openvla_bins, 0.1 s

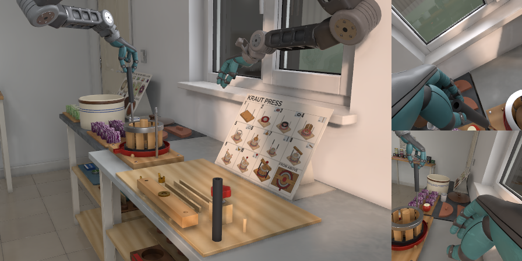R 100 -175 1448, -45 86 25, -28 -40 87, 20, tips 15 29 124, 23 64 125, 6 64 126, -10 40 66. L -285 -258 1654, 0 97 23, -77 14 -62, 13, tips 15 -32 124, 24 -62 125, 6 -58 124, -10 -43 55. Base. Camera 466, 0 -97 -22

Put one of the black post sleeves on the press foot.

128 128 128 128 128 128 53 128 128 128 128 128 128 128 128 128 128 128 128 128 129 128 128 128 128 0 128 128 128 128 128 128 128 128 128 128 128 128 128 128 128
